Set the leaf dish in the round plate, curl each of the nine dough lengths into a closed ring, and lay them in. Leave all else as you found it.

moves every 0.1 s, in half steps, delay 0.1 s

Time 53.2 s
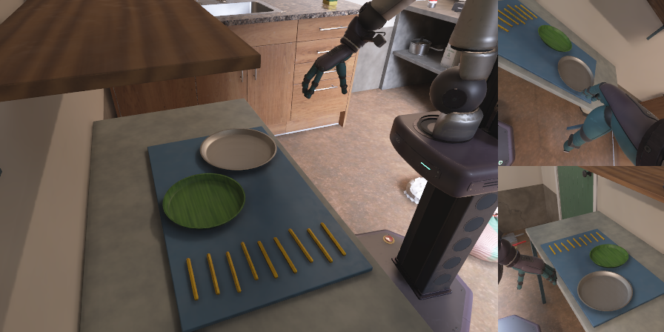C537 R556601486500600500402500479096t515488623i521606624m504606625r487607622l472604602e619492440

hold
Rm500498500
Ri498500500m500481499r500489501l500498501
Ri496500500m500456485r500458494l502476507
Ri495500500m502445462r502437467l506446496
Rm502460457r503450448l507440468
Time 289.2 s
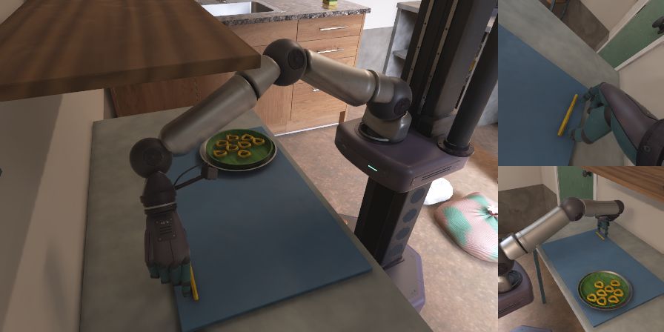C537 R465637349500600500532500405045t515506625i515588626m506544575r490540566l479539560e517559430

R513508506
R521502510
R528500511
R530498512
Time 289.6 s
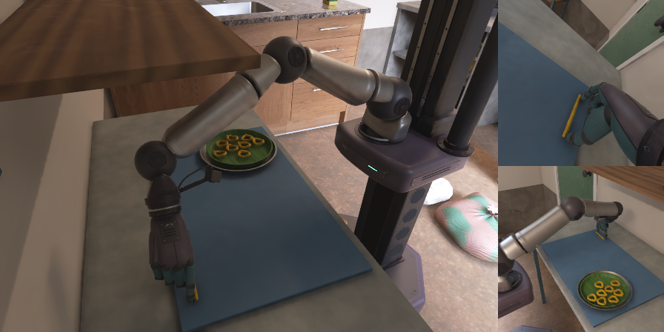C537 R468639350500600500531500405053t515500624i515593625m506544575r490540566l479539560e517558431

R528498511
R525498511
hold
R509498504
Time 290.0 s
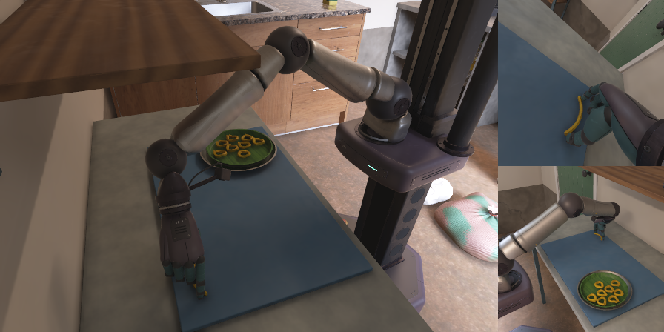C537 R472639352500600500531500405053t515500624i515593625m506544575r490540566l479539560e519553434

hold
hold
R511498504t500507500i500493500
R521498508t500513500i500487500e508484501
R527498509t500512500i500487500
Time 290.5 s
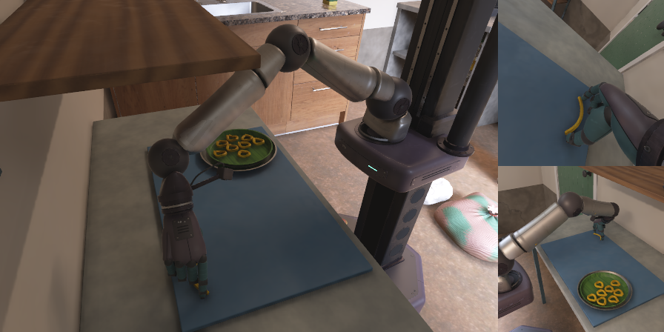C537 R473639352500600500531500405051t515502624i515591625m506544575r490540566l479539560e519553434

R525498511t500511500i500488500
R521498508t500510500i500488500
R517498509t500509500i500488500
R513498506t500509500i500488500
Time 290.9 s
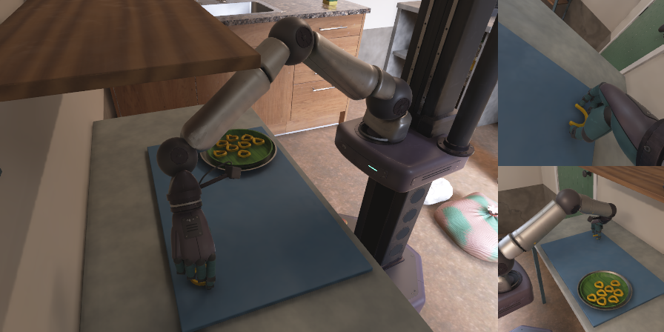C537 R477639353500600500531500405025t515518624i515572625m506543575r490540566l479539560e521548435

R509498506t500509500i500489500
R506498503t500510500i500495500
Rt500501500i500498500
Rt500500499i500497500m500500499r500500499l500500499
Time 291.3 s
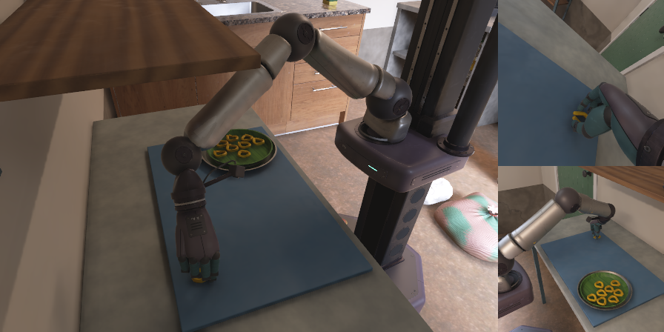C537 R478639354500600500531500405010t515528625i515562626m506543575r490540566l479539560e521548436

Rt500499500m500500498
Rr500500498
Rt500501500i500498499
Rt500502500i500497500
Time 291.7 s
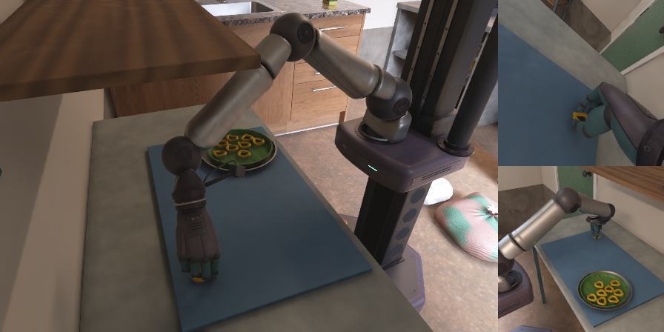C537 R478639354500600500531500405008t515528624i516559626m506544573r490540565l478539559e521548436

Ri500498500
hold
Rt500502499i500498499l501500499
Rt500502500
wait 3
Ri500499500
hold
hold
Rt500502500
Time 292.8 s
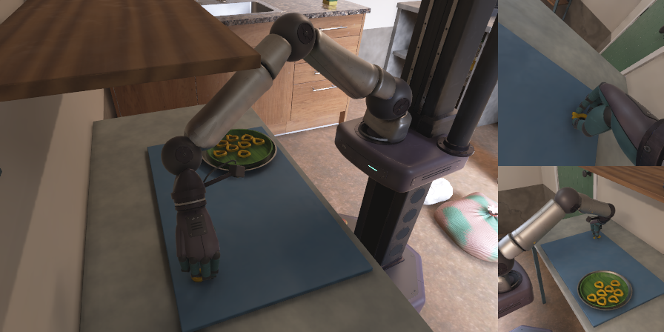C537 R478639354500600500531500405003t515531625i516555625m506543573r490540564l479539558e521548436

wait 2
R502490502t500499500i500502501
R502484502500506500500t500489501i499514502m500500501r500500501l500500501
R500480500500542500500t500479500i499526501r500500502
R494484499500584500500t500478499i499527499m500500501l500500502
R491490496500620500500t500486499m500500501l500500501
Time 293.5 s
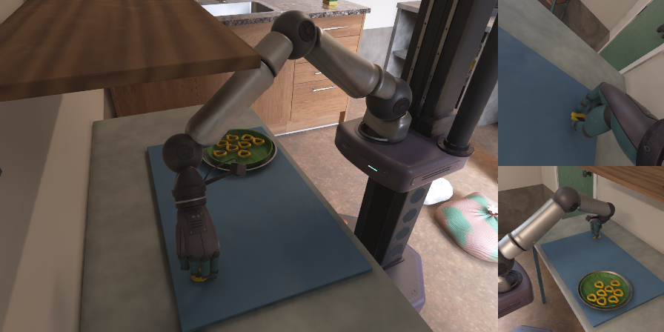C537 R478637353500600501520501402027t515517625i515574627m506544573r490540565l479539559e525542436

R486496498500634500500
R488498498498628502500
R490500500498616502500
R492500501499606504500
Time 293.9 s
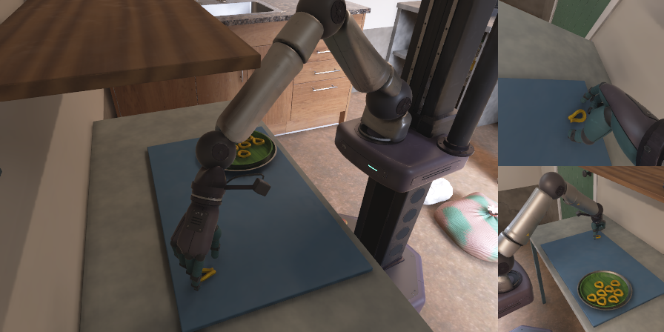C537 R477637353501600501457502410042t515508624i515586625m506544574r490540566l479539560e537533429

R494502501500600502500
R498504500499596504500
R498502498499572504500
R500502498501542504500
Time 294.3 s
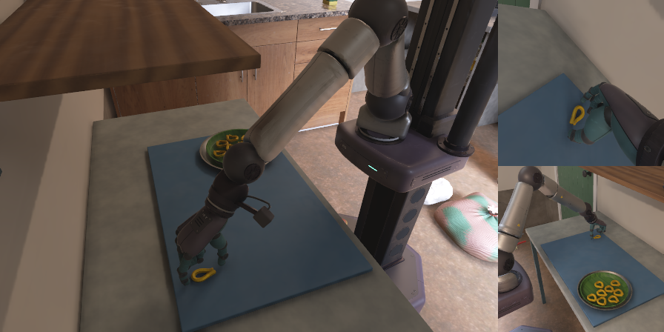C537 R476638353502600500414502449043t515507624i515586625m506544574r490540566l479539560e558533406

R500502500
hold
hold
hold
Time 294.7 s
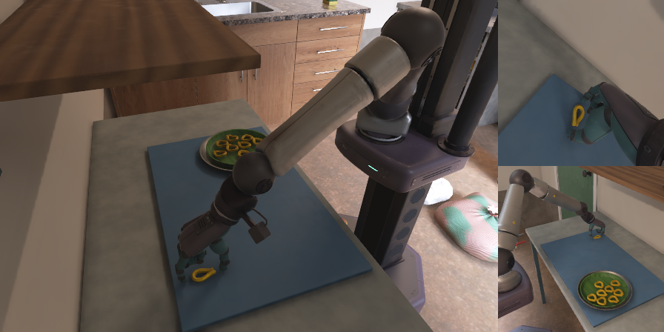C537 R475639353500600500406500466043t515507624i515586625m506544574r490540566l479539560e567538396

hold
hold
R501498504500502500500t500511500i500490500
R501498506500504500500t500513500i500488500
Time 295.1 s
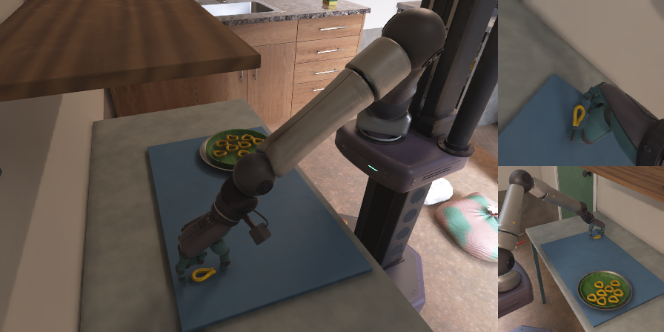C537 R476639353500600500406500466042t515508624i515586625m506544574r490540566l479539560e567538396

R501498506500506500500t500512500i500488500
R501498506500508500500t500509500i500493500
R501498506t500503500i500495500
Rt501502500i500495500
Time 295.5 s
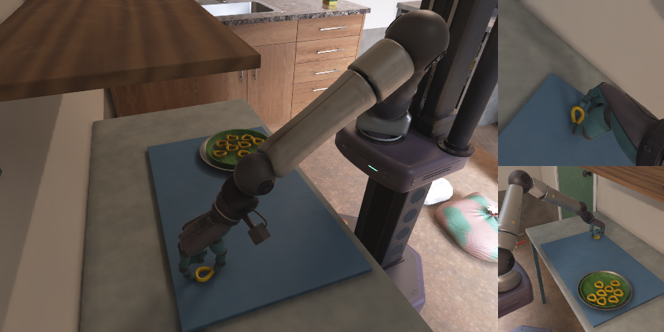C537 R476639353500600500405500469021t514522625i515573625m506543574r490540566l479539560e569539395

Ri500498500
R500498502t500503499i500496499m500500498r500500498l500500499
Rt500504499m500500497l500500498
Rr500500498
Rm500500498r500501498l500500498
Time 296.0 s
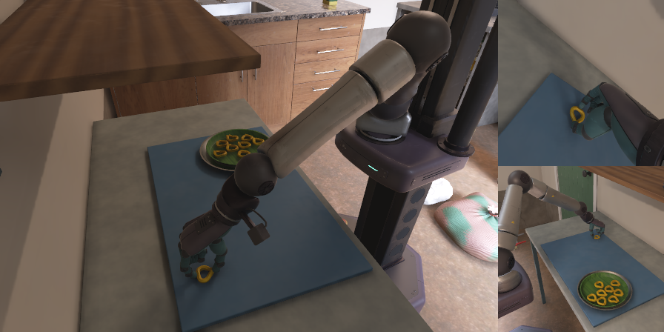C537 R476639353500600500405500470017t515524624i515569625m506544572r490540565l478539559e569539395

Rt500501500
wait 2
R502494502t500499500i500501500
R502492502t500493501i500507501m500500501r500500501l501500501
R502484502t500486501i500514501m500500502r500500502l501500502
R502482502t500486500i500514500
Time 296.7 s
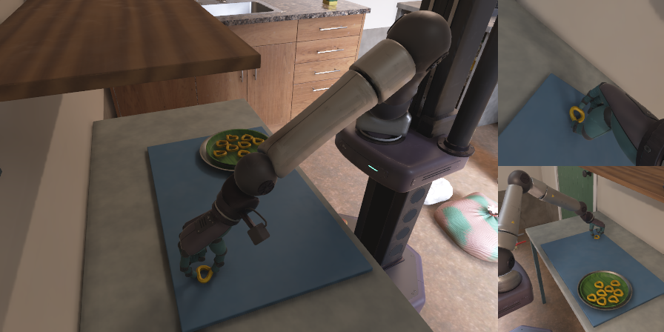C537 R476638353500600500405500470018t515524624i515570625m506544571r490541563l478539557e569539395

R500484502m500500503r500500502l500500502
Ri500504500
Rr500499501
hold
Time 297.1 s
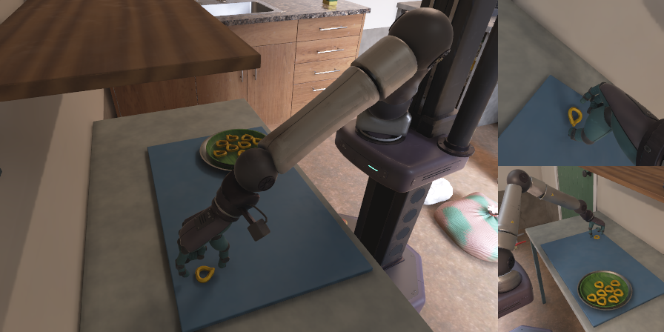C537 R475636353500600500405500470039t515510624i515584625m506543574r490541566l479539560e570538395

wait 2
R502498502t500499500i500501500
Rt500495501i500506501
Rt500487501i500514500
Rt500482499i500517498
Rt500485498i500514497
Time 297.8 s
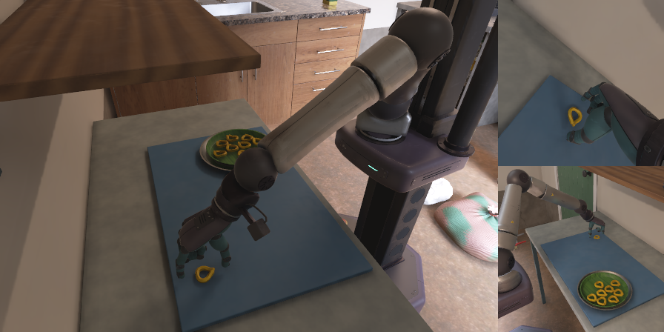C537 R476636353500600500405500470054t515500625i515595626m506543574r490540566l479539560e570538395

Rt500491498
hold
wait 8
Rt500502501i500498501
R497498504t500515501i500482499
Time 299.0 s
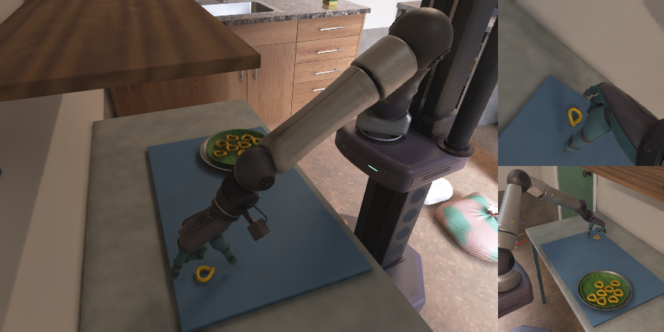C537 R476636353500600500405500470072t515488623i515606623m506543574r490540566l479539560e570538395

R493500503t500516500i500482498
R489502502t500512500i500487494
R489504502i501488484
R489506502i501489486
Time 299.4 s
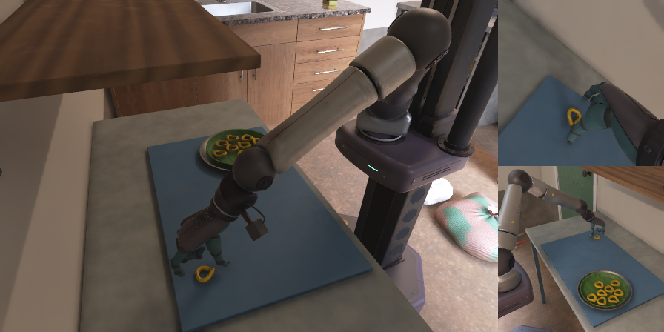C537 R475636354500600500405500470047t514503626i515587621m506543574r490540566l479539560e569538395

R489506502t500499497i501490490
R491510503498500502500t501505494i501491498
R493512503t501511485i501488500
R497514504t500511484i501489500
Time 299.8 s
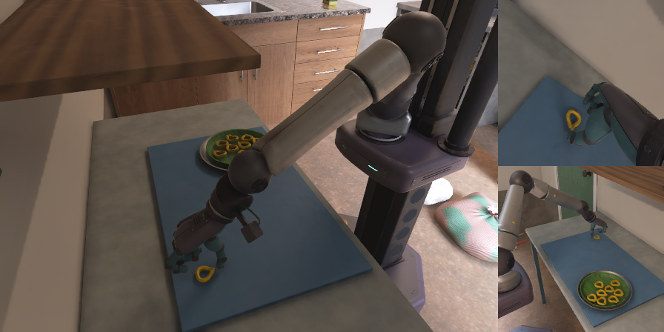C537 R473638353500600500405500470035t516508621i517571608m506543574r490540566l479539560e567540395

R500516502500500500500t500509488i500495500
R500516502t501509495i501497500
R500516502t502512499i500498500
R502516502t501510500
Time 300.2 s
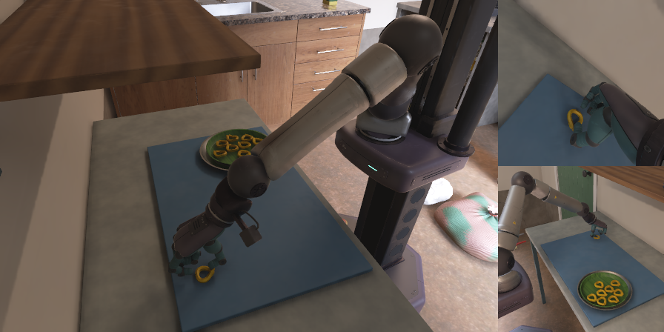C537 R472641354500600500405500470019t516520607i518563608m506543574r490540566l479539560e566541394

R502514502t500505500
Rt500499499i501497499m500500498r500500499l500500499
Rt501500500i500499500m499500500r499500500l501500500
Rt501503500i500501500m500500501l501500500
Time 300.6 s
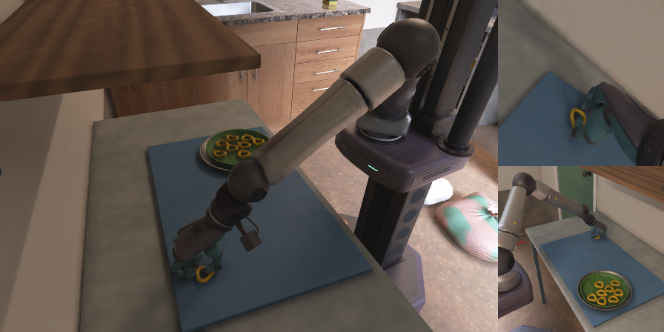C537 R472643354500600500405500470009t517529606i518561608m506543574r490540566l479539559e565542394

Rm500500501r500500501
Rt500501500i500498500
Rt500502499i501494498m500500497r500501498l500500498
Rt500505500i501495500m500501500r500501500l499500500
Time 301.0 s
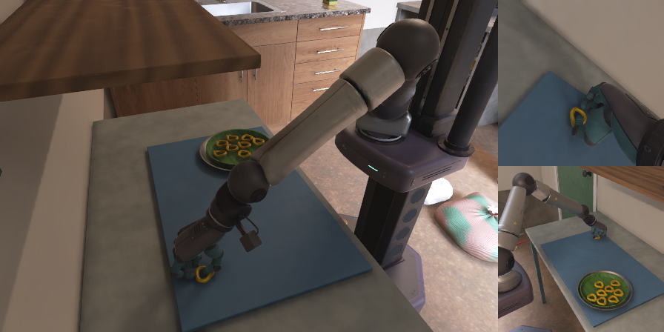C537 R472643354500600500405500470007t518531606i518561608m506543574r490540566l479539559e565542394

Ri501496500m500500501l500500501
Ri500496501r500500501
Rt500503500i500496500
Ri500495500
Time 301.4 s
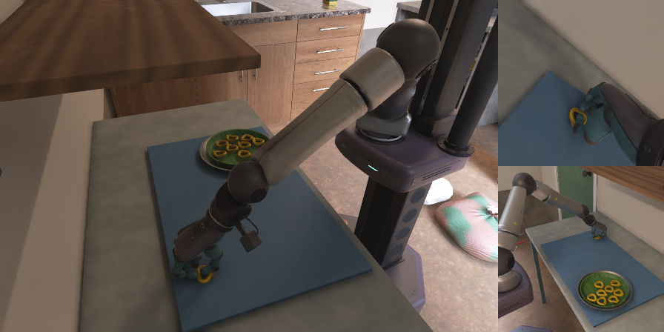C537 R472643354500600500405500470000t518535606i519556608m506543574r490541566l479539560e565542394

Rt500503500i501495499
Rt500503500
Rt500505500i501495499
Ri500499499
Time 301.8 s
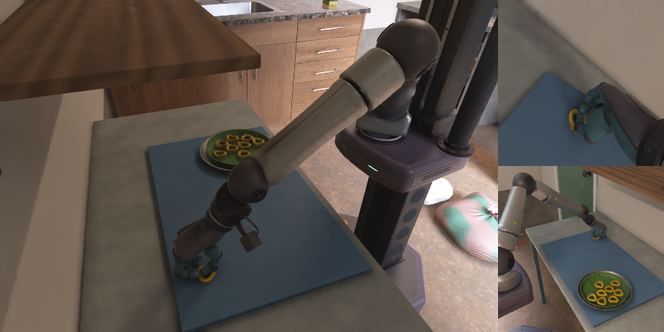C537 R472643354500600500405500470000t518537607i520552608m506543574r490541566l479539560e565542394

Rt500502498i500497498m500500499l500500499
Rt500503497m500500498r500500498l500500498
Rt500503498m500500497r500500497l500500497
R500488502500498500500m500500497r500500497
R501466504500492500500m500500497r500500498l500501498
R504442513500482500500
